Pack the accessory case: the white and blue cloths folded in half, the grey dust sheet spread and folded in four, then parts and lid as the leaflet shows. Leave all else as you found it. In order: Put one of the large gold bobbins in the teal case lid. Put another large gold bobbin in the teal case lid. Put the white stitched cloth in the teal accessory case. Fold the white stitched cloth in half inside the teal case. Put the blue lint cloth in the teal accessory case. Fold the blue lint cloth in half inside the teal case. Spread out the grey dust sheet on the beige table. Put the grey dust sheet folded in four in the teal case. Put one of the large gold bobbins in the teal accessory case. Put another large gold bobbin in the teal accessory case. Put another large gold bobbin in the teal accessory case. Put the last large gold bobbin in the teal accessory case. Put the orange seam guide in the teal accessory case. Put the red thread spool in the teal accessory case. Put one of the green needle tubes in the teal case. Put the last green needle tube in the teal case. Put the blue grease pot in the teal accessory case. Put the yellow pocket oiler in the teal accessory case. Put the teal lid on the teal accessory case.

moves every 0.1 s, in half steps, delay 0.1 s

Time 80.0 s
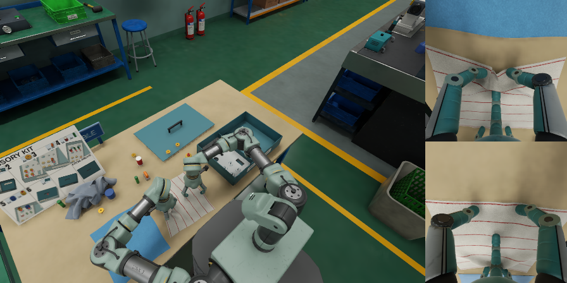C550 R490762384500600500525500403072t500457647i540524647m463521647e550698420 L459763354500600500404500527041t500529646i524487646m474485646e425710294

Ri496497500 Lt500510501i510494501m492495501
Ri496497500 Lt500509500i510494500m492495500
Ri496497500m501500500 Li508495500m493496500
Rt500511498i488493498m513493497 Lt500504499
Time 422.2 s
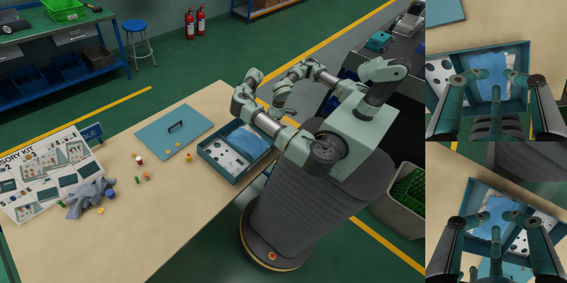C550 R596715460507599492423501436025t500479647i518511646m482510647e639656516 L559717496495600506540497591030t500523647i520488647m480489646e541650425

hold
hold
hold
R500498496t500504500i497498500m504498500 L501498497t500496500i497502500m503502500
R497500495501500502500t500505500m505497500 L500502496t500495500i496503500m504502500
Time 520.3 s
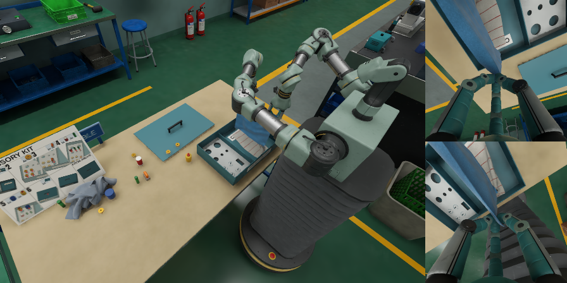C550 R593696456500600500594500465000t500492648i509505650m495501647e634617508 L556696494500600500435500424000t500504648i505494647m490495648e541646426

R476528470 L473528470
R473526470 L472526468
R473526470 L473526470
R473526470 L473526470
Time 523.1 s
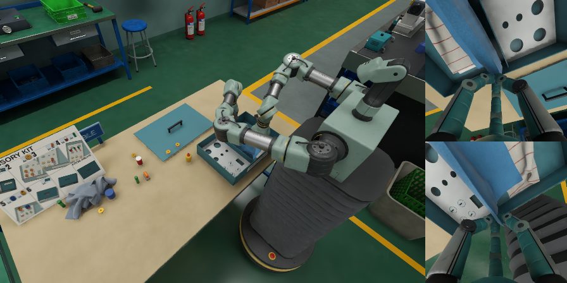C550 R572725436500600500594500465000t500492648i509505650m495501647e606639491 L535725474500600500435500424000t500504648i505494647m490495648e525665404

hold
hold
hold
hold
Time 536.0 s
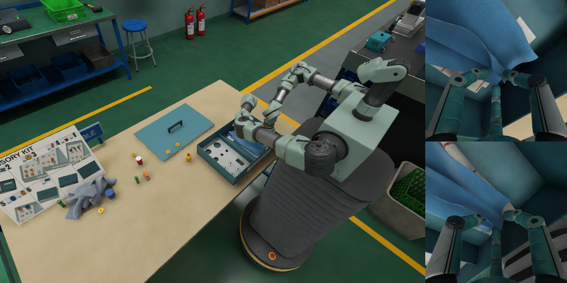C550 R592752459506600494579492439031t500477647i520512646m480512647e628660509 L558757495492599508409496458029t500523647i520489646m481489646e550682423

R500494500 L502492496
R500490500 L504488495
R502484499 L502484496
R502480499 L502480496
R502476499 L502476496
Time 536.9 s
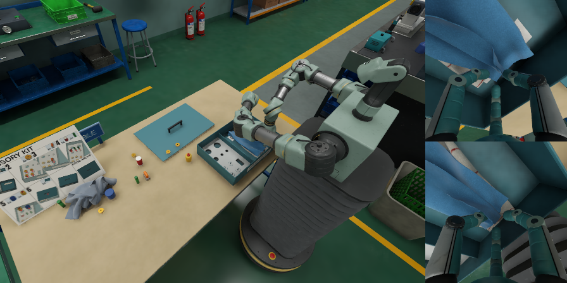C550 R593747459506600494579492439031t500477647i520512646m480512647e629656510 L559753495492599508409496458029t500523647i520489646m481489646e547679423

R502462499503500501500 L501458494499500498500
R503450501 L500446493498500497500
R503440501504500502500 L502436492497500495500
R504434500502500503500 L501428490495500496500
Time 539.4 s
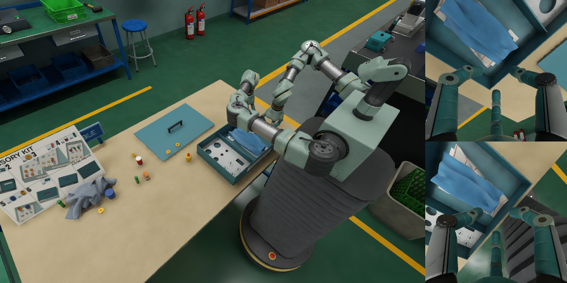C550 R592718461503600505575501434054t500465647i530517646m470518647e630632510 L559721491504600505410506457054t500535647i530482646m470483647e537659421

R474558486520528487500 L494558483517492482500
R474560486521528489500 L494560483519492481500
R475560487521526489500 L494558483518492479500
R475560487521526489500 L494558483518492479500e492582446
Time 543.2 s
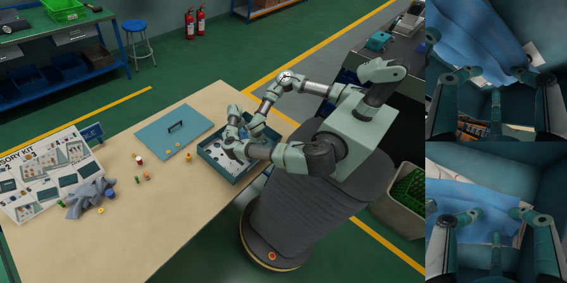C550 R584757462527593526548511413054t500465647i530517646m470518647e605660489 L557757488527593526419536453055t500536647i530482646m469482647e537693403

R511498510 L513498509
R511496510m499500500 L513498509
R511496510 L511496510
R511496510 L510496508
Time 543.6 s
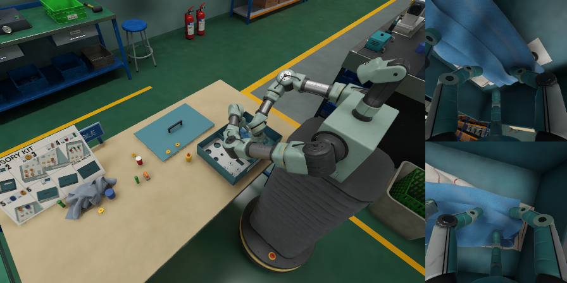C550 R585757464527593526548511413054t500465647i530517646m470518647e606660490 L559757490527593526419536453055t500536647i530482646m469482647e538694404

R511496510 L510496508
R510494508 L512496507
R512494507 L512496507
L509496506
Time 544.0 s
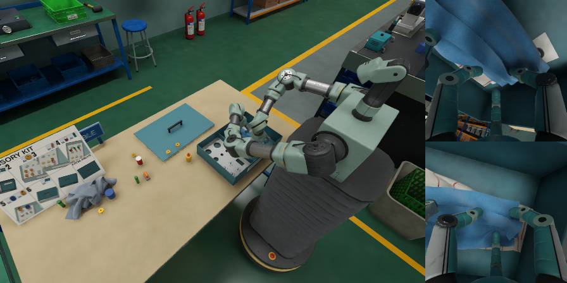C550 R587757465527593526548511413055t500465647i530517646m469518647e608660492 L561757491526593526419536453055t500536647i530482646m469482647e540693406

R507496503 L507496503
hold
hold
hold
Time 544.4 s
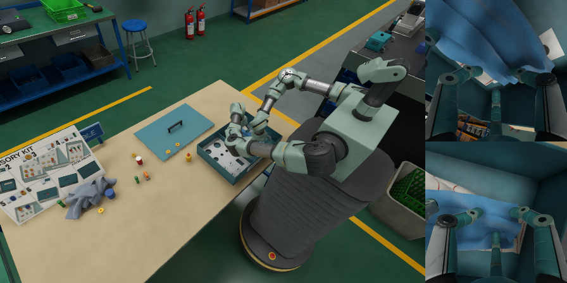C550 R588756466527593526548511413055t500465647i530517646m469518647e608659493 L562757492526593526419536453055t500536647i530482646m469482647e540693407

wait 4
L501498497
hold
hold
hold
L503498498
L504496500
L508496502
L510494505
L512492507
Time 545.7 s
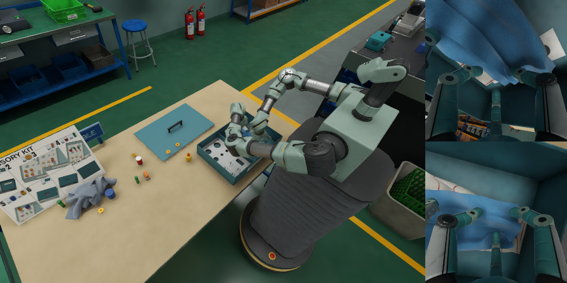C550 R588756466527593526548511413055t500465647i530517646m469518647e608659493 L562757492526593527419536453055t500536647i530482646m469482647e540693407

L513490506
L513490506
L514492507
L514492507
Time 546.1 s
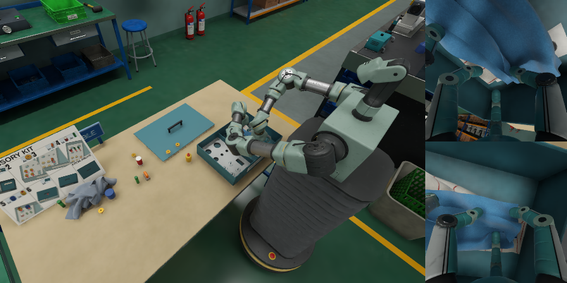C550 R588756466527593526548511413055t500465647i530517646m469518647e608659493 L564756494526593526419536453055t500535647i530482646m469482647e541693408

L514494507
L514494507
L515494509
L516492511
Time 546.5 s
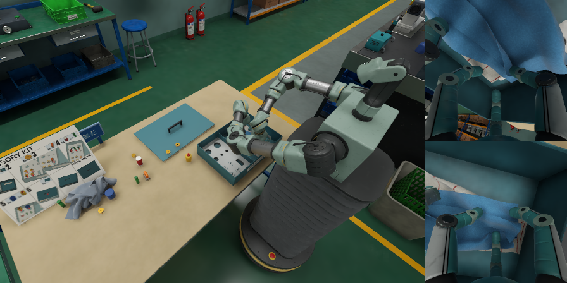C550 R588756466527593526548511413055t500465647i530517646m469518647e608659493 L566755495526593526419536453055t500535647i530482646m469482647e542693409

L516492511
L515492509
L515494509
L515494509
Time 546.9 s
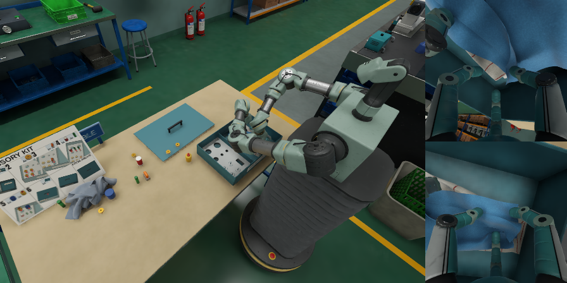C550 R588756466527593526548511413055t500465647i530517646m469518647e608659493 L568755497526593526419536453055t500535647i530482646m469482647e544692412

L515494509
L515494509
L514494507
L510494505
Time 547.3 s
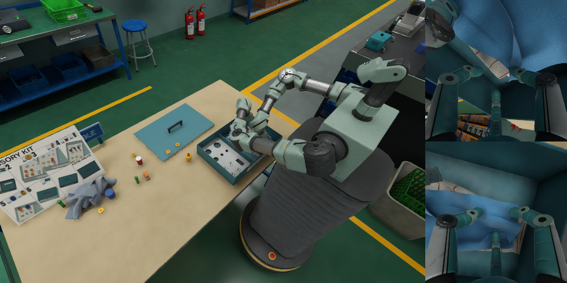C550 R588756466527593526548511413055t500465647i530517646m469518647e608659493 L571754499526593526419536453055t500535647i530482646m469482647e546692413

hold
L504496500
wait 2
R502496499
R502494499 L501496497500502500500
R501488497 L500496496499506498500
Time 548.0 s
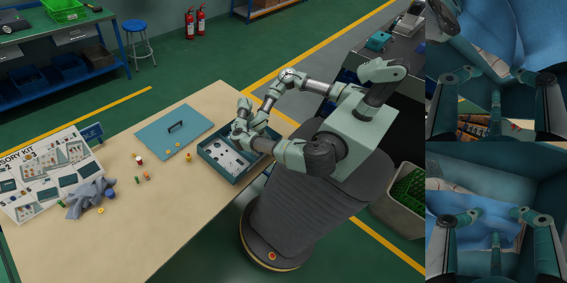C550 R588756466527593526548511413055t500465647i530517646m469518647e608659493 L572754500526593526419536453055t500535647i530482646m469482647e546692414

R501482497 L498496494499512498500
R500476496 L497496492498516497500
R500472496 L496498490498520497500
R500470496 L497498488497522495500
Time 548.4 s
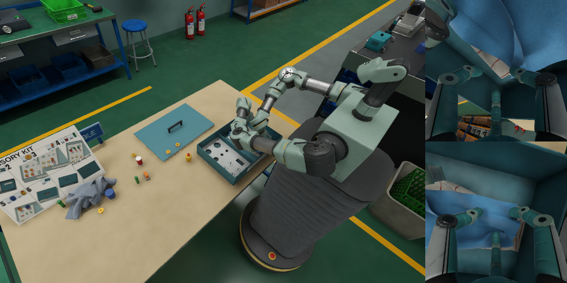C550 R588754466527593526548511413055t500465647i530517646m469518647e608658493 L571754499529593524417537457055t500535647i530482646m469482647e546691415

R502468496 L497498488495524496500
R508466497498502504500 L495496489496524498500
R513460499494502506500 L496496490496522498500
R521456499490502511500 L495496489498522497500
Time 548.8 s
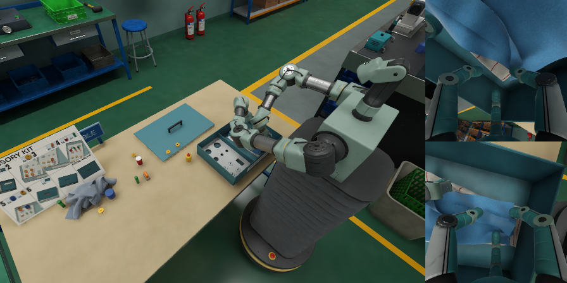C550 R588749465526593526547511413055t500465647i530517646m469518647e609654494 L571754497534592518413538468055t500535647i530482646m469482647e547689417

R528454499489502512500 L497498488498522497500
R531452500487504513500 L497498488496522498500
R531452500487504513500 L497500488496522498500
R531452500485504514500 L496500486496520498500
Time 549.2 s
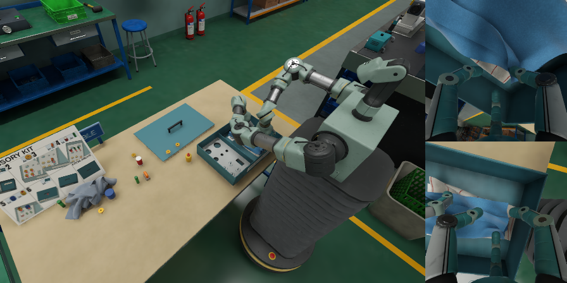C550 R591742465520596520545509411055t500465647i530517646m469518647e615649501 L570754496537592512411539479055t500535647i530482646m469482647e547687419

R531452500486504516500 L498502485496520498500
R532452498486504516500 L498500485496520498500
R531452500487502513500 L498500485496520498500
R534456505487504513500 L499500484497518499500
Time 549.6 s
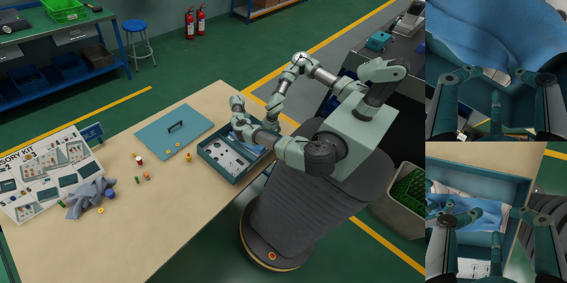C550 R596735465512599512543506410055t500465647i530517646m469518647e625645508 L569755494540592505409540488055t500535647i530482646m469482647e549685422

R537460510485504514500 L505500482497514499500
R543464515484506515500 L511500481
R546466520484506515500e604486548 L516498480
R548468524484506515500 L518498479
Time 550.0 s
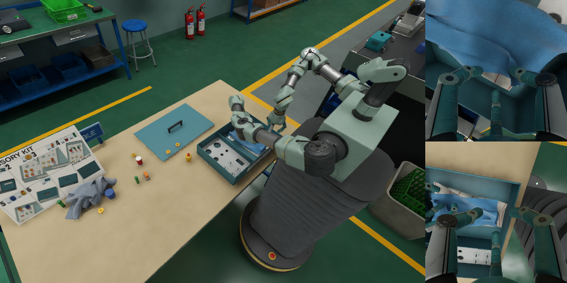C550 R601728466503600504540502409055t500465647i530517646m469518647e638642516 L569755492540591500409540496055t500535647i530482646m469482647e550684423

R548468524484504515500 L518498479
R549468525484504515500 L517498478
R548468526484506515500 L518498479
R548470526484506515500 L518498479
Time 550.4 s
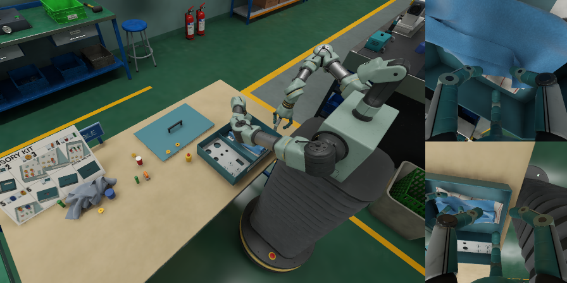C550 R609723470494600494538497407055t500465647i530517646m469518647e657641522 L572755489540592500409540496055t500535647i530482646m469482647e547686419

R547472525484506515500 L520498480
R542474521485504514500 L520496480
R534478516488504510500 L518496479
R523484509 L518496479
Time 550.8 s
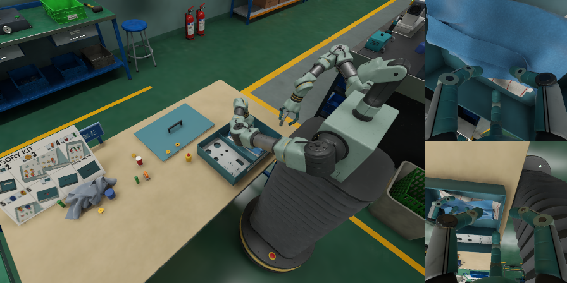C550 R617718475485598486535492407055t500465647i530517646m469518647e679641524 L575756486540592500409540496055t500535647i530482646m469482647e545687417

R511490502497502502500 L518496479
L519498481
L519496481
L519496481
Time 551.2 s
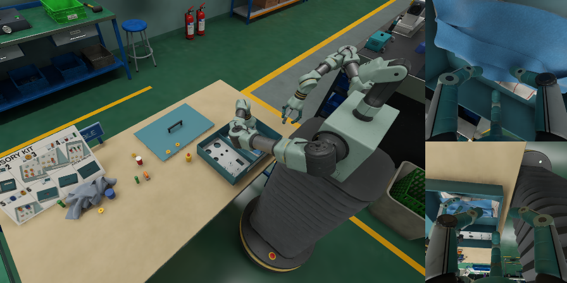C550 R620717476482597482534489407055t500465647i530517646m469518647e687641523 L578755483540592500409540496055t500535647i530482646m469482647e543689414

L519496481
L519498481
R501498497 L519498481
L517496482
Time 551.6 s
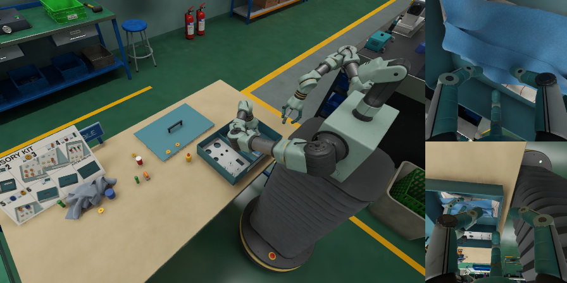C550 R620717476482597482534489407055t500465647i530517646m469518647e687641523 L581755480540591500409540496055t500535647i530482646m469482647e542690412

L515496483
hold
L506498491
hold
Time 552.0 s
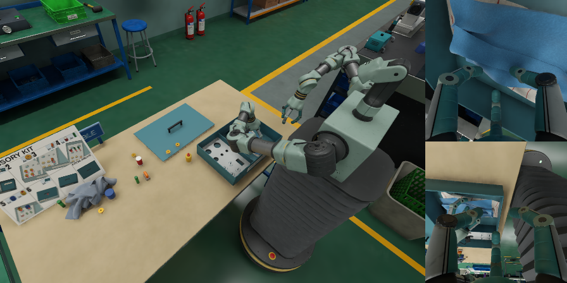C550 R620717476482597482534489407055t500465647i530517646m469518647e687641523 L583755478540591500409540496055t500535647i530482646m469482647e542691410

hold
hold
L501496497
hold
R500498496
R498498494 L500496496
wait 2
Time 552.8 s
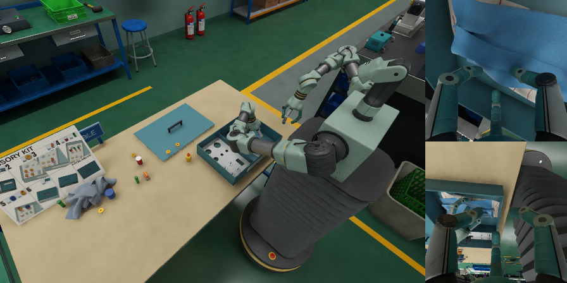C550 R620717476482597482534489407055t500465647i530517646m469518647e687641523 L584755477540591500409540496055t500535647i530482646m469482647e541691410

hold
hold
Rt500502500i499500500m502499500 L501496497t500495500i496503500m504502500
R500498496t500505499i494497499m506497499 L501494497
R497498495t500504500i497499500m503499500 L499490498t500499500i498501500m502501500
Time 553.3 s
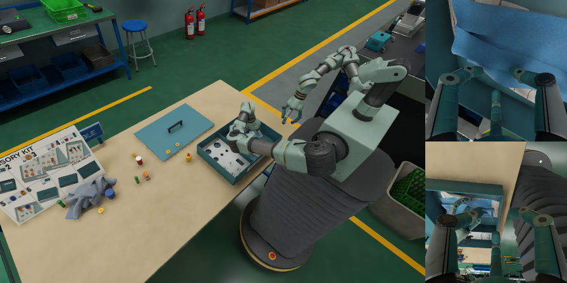C550 R620717476482597482534489407053t500466647i530517646m470517647e687641523 L584755477540591500409540496050t500533647i529483646m471483647e541691410

R493500493503500498500t500503499i497498499m504498499 L497484499t500495499i493504498m507504498
R489502490505498497500t500507498i493495498m508495497 L496476500t500498499i498501499m502502499
R485506488507498496500t500502500i498499500m502499500 L494470502502498499500t500494498i493504498m507504498
R483508485507498493500t500504499i495497499m505497499 L488468503503494501500t500502501i502499501m498499501
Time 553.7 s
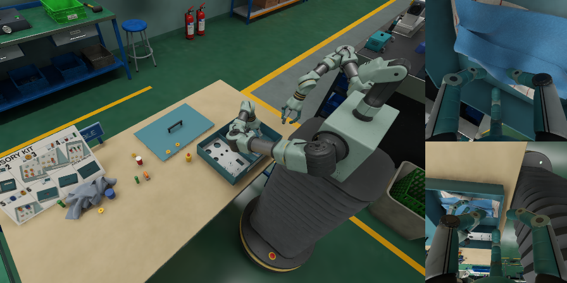C550 R618717475483597484535491407038t500473645i524514645m477513645e684641524 L583753478540591500409540496040t500529646i524486645m476486645e541690410

R480508484507498493500t500496502i503502502m496502502e438490499 L482472505503486501500
R475512480509498492500t500497501e424494496 L471480507504478502500t500503501
R470514479512498490500 L465486508506472501500
R462520474513496487500 L459490510507468503500
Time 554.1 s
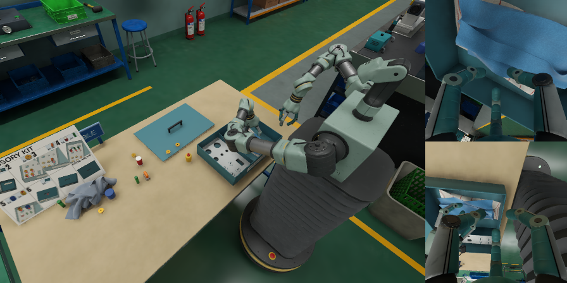C550 R615719473487598488535493407043t500470647i525515647m474515647e674640524 L580749479540592505409540489044t500531646i525485646m474485646e538688409

R455522470516496485500 L457492511508466502500
R451526467516496485500 L457492511507464503500
R450528466518496484500 L454494510509464504500
R448528467518494484500 L457494511508464505500
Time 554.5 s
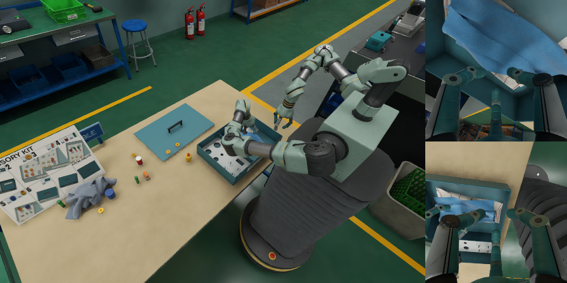C550 R608724469496600496537498407044t500470647i526515647m474515647e655641522 L572748482536592516412540472044t500531646i526485646m474485646e536690404

R449528464518494484500 L457494511508466505500
R449530464516494485500 L463496509507470503500
R450530466516496485500 L465498508506476501500
R455532470516496485500 L471502507
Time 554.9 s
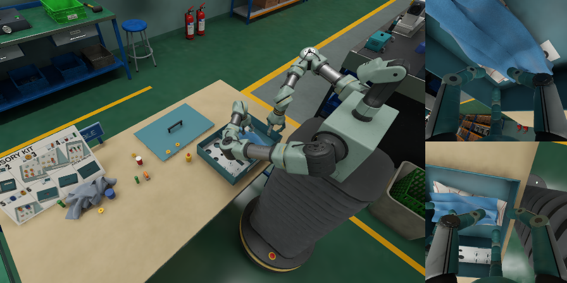C550 R599729464506600506540503408044t500470647i526515647m474515647e635642514 L565747485531592526418539458044t500531646i526485646m474485646e534692400

R459532474516496485500 L475506506503492501500
R468534475515496486500 L480508506
R473536479513496487500 L482508505
R477538479511496488500e442518447 L483508504
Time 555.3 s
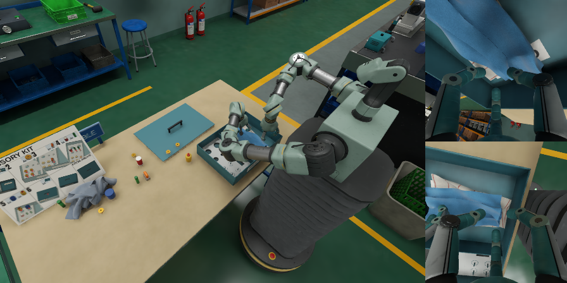C550 R592735460515598515542507410044t500470647i526515647m474515647e619645504 L560749486529591529421540454044t500531646i526485646m474485646e534692399

R478538481511496488500e448522448 L483506504e506500506
R478538481511498488500e452524447 L485506502e508502509
R479538482511498488500 L489504502
R479538482510496489500 L494502502
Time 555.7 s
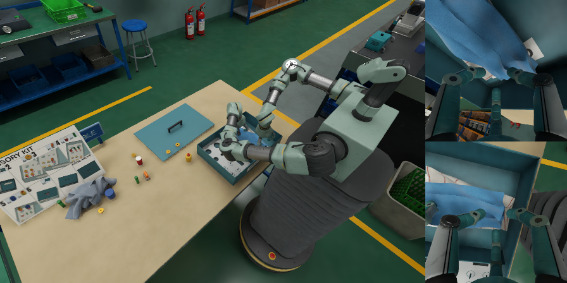C550 R588741458522595521545510411044t500470647i526515647m474515647e610649495 L557750487529591529420540454044t500531646i526485646m474485646e534693399

R482536483510496489500
R485530484509496492500
R488522489507498493500 L502496499
R492514491505498497500
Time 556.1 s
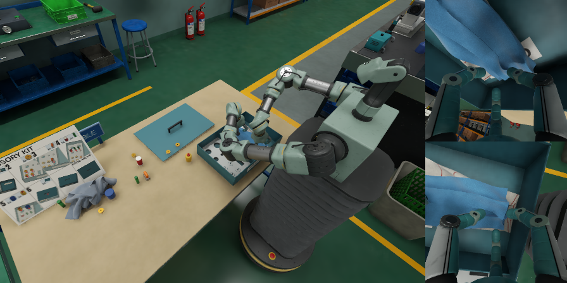C550 R585748455528592527547511413044t500470647i526515647m474515647e603653487 L557751487529591529420540454044t500531646i526485646m474485646e535693400

hold
hold
R503500501
hold
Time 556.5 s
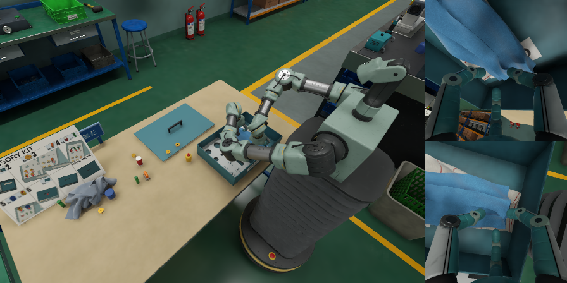C550 R584749455529591529548512413044t500470647i526515647m474515647e601655484 L557751487529591529420540454044t500531646i526485646m474485646e535693400

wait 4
R503496501 L504498500
R506496501
hold
hold
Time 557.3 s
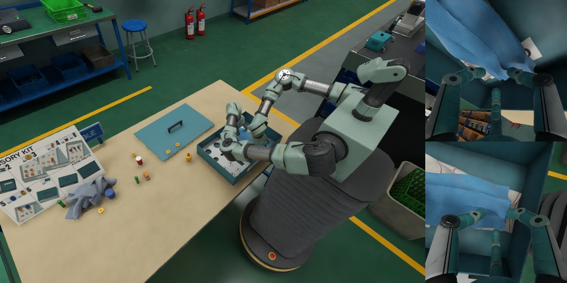C550 R584749455529591529548512413044t500470647i526515647m474515647e601655484 L557751487529591529420540454044t500531646i526485646m474485646e535693400

R503498501
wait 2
L503500501
L503502501
L503508501
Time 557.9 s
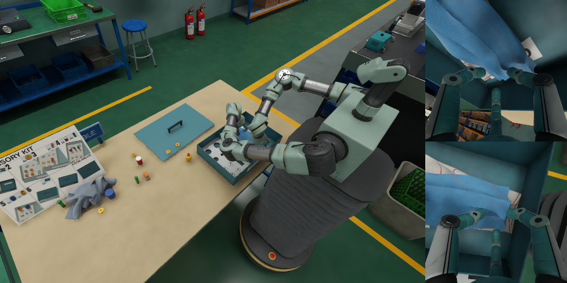C550 R584749455529591529548512413044t500470647i526515647m474515647e601655484 L557751487529591529420540454044t500531646i526485646m474485646e535693400

L504514502
L505518504
L505520504
L507520503
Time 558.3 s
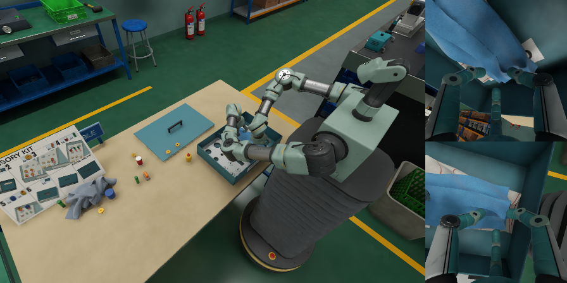C550 R584749455529591529548512413044t500470647i526515647m474515647e601655484 L557754488529591529420540454044t500531646i526485646m474485646e536694400

L507518503
L509514506
L510506508
L513502509
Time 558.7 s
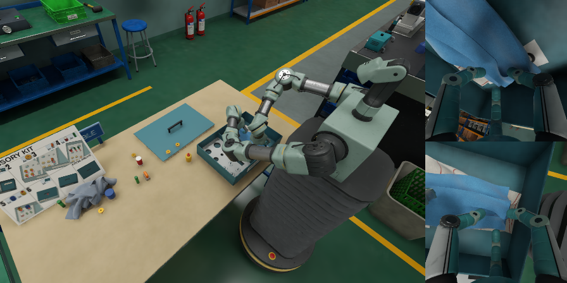C550 R584749455529591529548512413044t500470647i526515647m474515647e601655484 L558757489529591529420540455044t500531646i526485646m474485646e538695401

L513498509
L513498509
L513496509
L511496510
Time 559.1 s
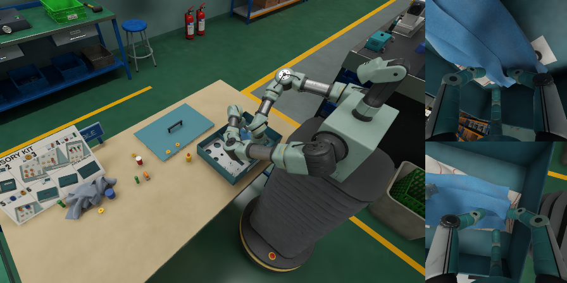C550 R584749455529591529548512413044t500470647i526515647m474515647e601655484 L560757490529591529420540454044t500531646i526485646m474485646e539696403

L511496510
L513496509
L513494509
L513492509
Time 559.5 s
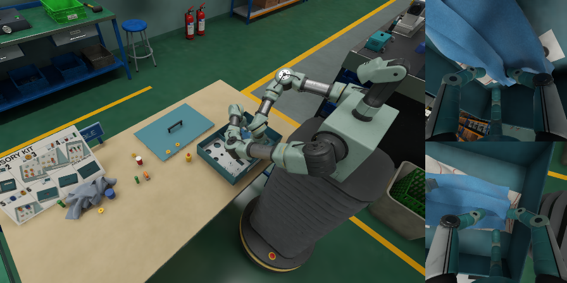C550 R584749455529591529548512413044t500470647i526515647m474515647e601655484 L561757492529591529420540455044t500531646i526485646m474485646e540695405

L512490507
L510490505
L510490505
L510490505
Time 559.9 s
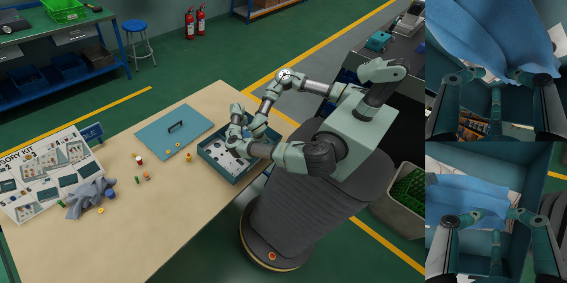C550 R584749455529591529548512413044t500470647i526515647m474515647e601655484 L563756493529591529420540454044t500531646i526485646m474485646e541695406

L510490505
L509490504
hold
hold
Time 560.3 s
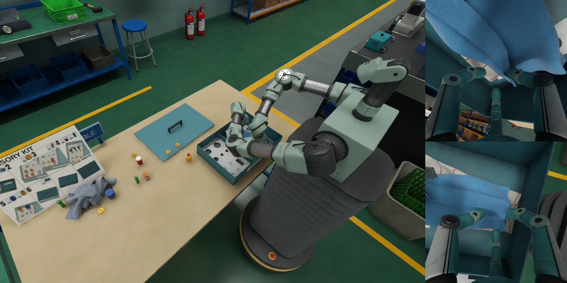C550 R584749455529591529548512413044t500470647i526515647m474515647e601655484 L564755494529591529420540454044t500531646i526485646m474485646e542694407

hold
L501498497t500496500i497502500m503502500
L498500497i496502500m504502500
L497500495t500496500m504502500
L497502495t500496500i496502500m504502500
L497500495t500496500i496502500m504502500
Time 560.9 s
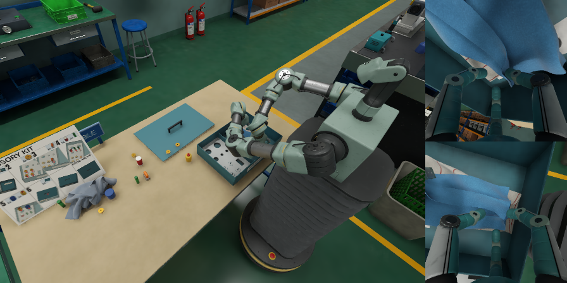C550 R584749455529591529548512413044t500470647i526515647m474515647e601655484 L564755494529591529420540454037t500527646i523487646m477487646e541694407

L497502495t500496500i496502500m504502500
L495500496t500496500i496502500m504502500
L494502494t500496500i496502500m504502500
L494500494t500496500i496502500m504502500
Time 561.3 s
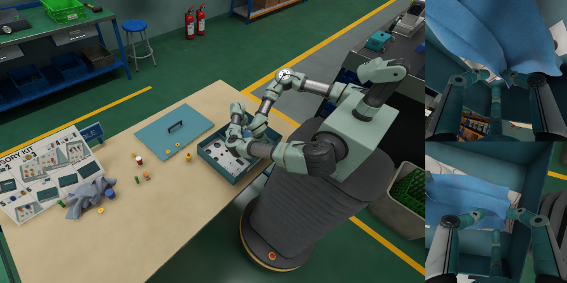C550 R584749455529591529548512413044t500470647i526515647m474515647e601655484 L563756494529591529420540455027t500522646i518489646m482489646e541695406

L496500493t500496500i496503500m504503500
L497500495t500496500i496503500m504503500
L497502495t500496500i496503500m504503500
L495502496t500496500i496502500m504502500
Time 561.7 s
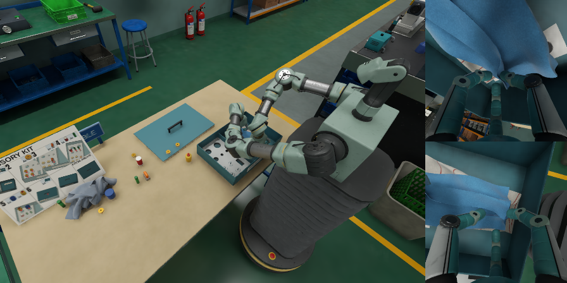C550 R584749455529591529548512413044t500470647i526515647m474515647e601655484 L562756493529591529420540455016t500516646i514492646m486492647e541695406

L497502495t500496500i496502500m504502500
L498500497t500496500i496502500m504502500
L500498496t500496500i496503500m504503500
Lt500496500i496503500m505503500
